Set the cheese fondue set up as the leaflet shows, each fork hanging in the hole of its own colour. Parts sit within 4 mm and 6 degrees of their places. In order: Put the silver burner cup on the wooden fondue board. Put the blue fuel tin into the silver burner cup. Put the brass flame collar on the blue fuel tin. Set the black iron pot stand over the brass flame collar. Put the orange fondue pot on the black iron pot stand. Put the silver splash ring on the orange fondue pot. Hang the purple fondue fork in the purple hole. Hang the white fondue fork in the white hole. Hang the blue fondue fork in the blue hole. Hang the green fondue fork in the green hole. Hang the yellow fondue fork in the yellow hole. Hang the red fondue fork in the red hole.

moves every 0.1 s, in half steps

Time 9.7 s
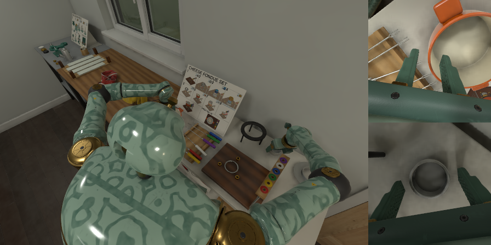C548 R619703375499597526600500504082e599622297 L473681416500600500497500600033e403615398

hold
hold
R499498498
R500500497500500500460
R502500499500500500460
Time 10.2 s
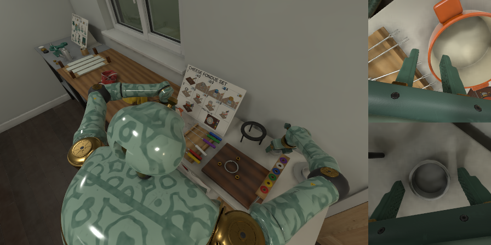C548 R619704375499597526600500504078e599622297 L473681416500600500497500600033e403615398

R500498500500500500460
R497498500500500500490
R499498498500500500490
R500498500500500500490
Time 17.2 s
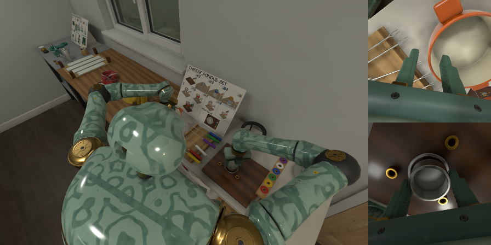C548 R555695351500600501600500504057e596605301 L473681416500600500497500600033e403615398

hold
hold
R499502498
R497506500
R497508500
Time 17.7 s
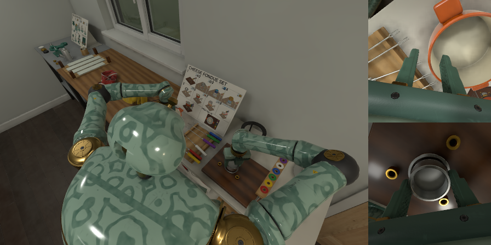C548 R555696351500600501600500504057e596605302 L473681416500600500497500600033e403615398

R498508501
R500510500
R499510498
R499510498
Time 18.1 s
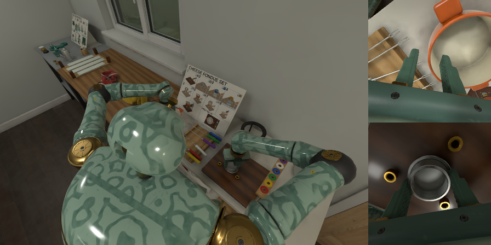C548 R555698351500600501600500504057e595607302 L473681416500600500497500600033e403615398

R500508500
R502506499
hold
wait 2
R500502500500500500513
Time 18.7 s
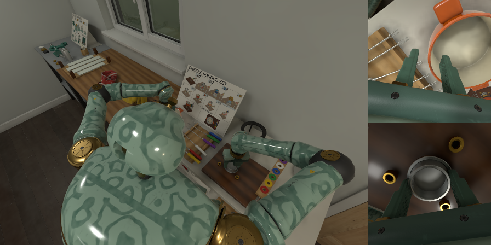C548 R555699351500600501600500504057e595607303 L473681416500600500497500600033e403615398

hold
R502500499
R500494497
R499486498
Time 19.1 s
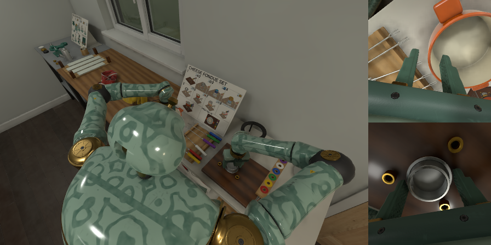C548 R555699351500600501600500504070e595607303 L473681416500600500497500600033e403615398

R500478500
R500462500
R499446498
R503438495
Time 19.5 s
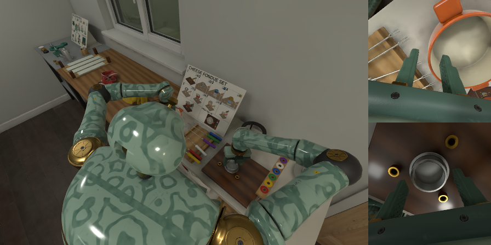C548 R555691351500600501600500504070e596602300 L473681416500600500497500600033e403615398

R511436491500502500500
R520424490
R526412487
R530406484499502498500
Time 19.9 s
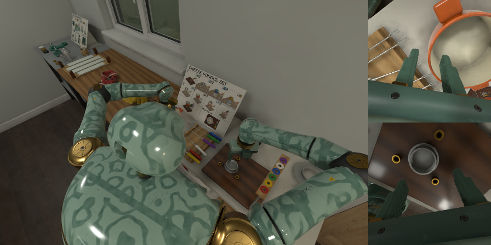C548 R559675349500600501600500503070e597594292 L473681416500600500497500600033e403615398

R537408479
R552420472498504501500
R568436467498506501500
R580458460499506498500
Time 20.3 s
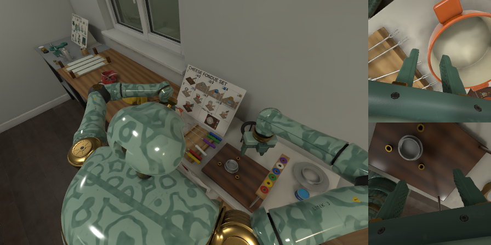C548 R570658344500600501600500500070e599589278 L473681416500600500497500600033e403615398

R586476458499506498500
R591490457497506500500
R594498454497506500500e515542438
R595502453499506498500
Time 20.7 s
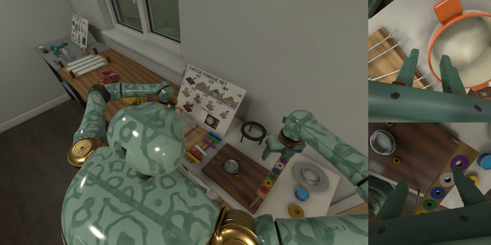C548 R589654335500600501600500496070e603595263 L473681416500600500497500600033e403615398

R595504453499506498500
R594506454499506498500
R592514456499506498500
R586534458499506498500
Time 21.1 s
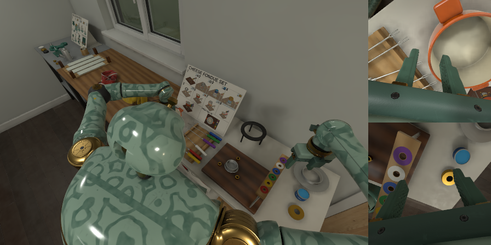C548 R609656326499600501600501491070e604603253 L473681416500600500497500600033e403615398

R577556462499506498500
R562574472500506497500
R547588479500504497500
R536596482
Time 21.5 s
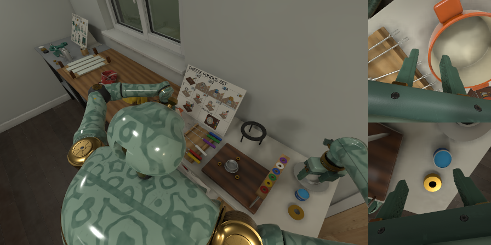C548 R622671319499600500599501488070e604609249 L473681416500600500497500600033e403615398

R529596485499502498500
R524580489
R518562491
R511544494
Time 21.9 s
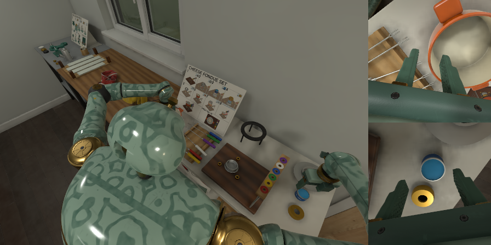C548 R628688317499600499599500487070e605613251 L473681416500600500497500600033e403615398

R503530498502502499500
R502514499
R499504498
R499500498
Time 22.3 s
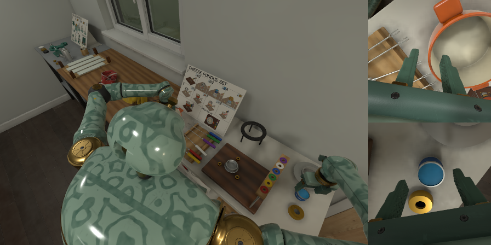C548 R628692317500600500599500486070e605614251 L473681416500600500497500600033e403615398

hold
R502502499
R502516496
R501530492
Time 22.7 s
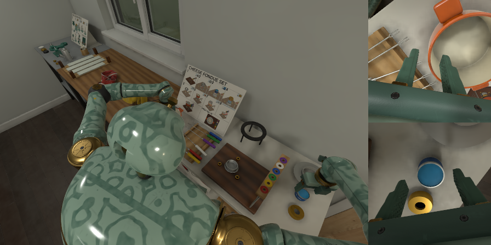C548 R628694316500600500599500486070e605615251 L473681416500600500497500600033e403615398

R499532493
R499528496
R499518498
R500510500
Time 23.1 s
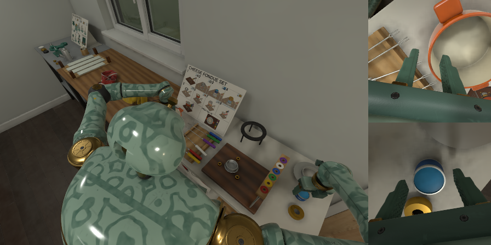C548 R628700315500600500599500486070e605616252 L473681416500600500497500600033e403615398

R500504500
hold
hold
R499500498500500500460
R499500498500500500460
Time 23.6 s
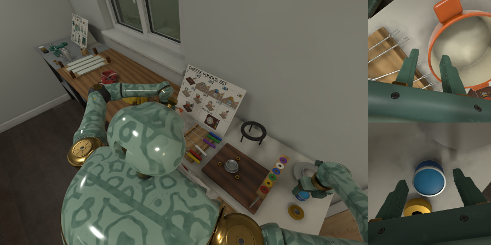C548 R628700315500600500599500486070e605616253 L473681416500600500497500600033e403615398

R500500500500500500460
R500498500500500500460
R500498500500500500490
R499498498500500500490
R499498498500500500490
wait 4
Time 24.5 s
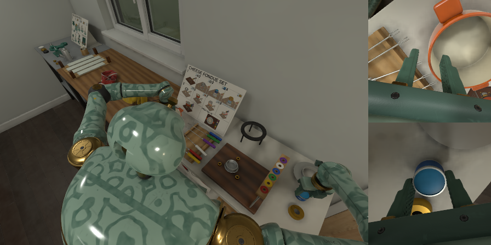C548 R628701315500600500599500486047e605616253 L473681416500600500497500600033e403615398

R496474501
R491444505
R483420508
R476406508
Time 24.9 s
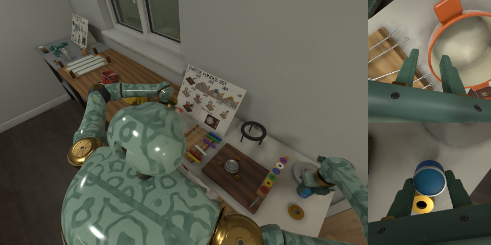C548 R627690316500600500599500486047e605615250 L473681416500600500497500600033e403615398

R473400511
R471400512
R470400513
R465402514
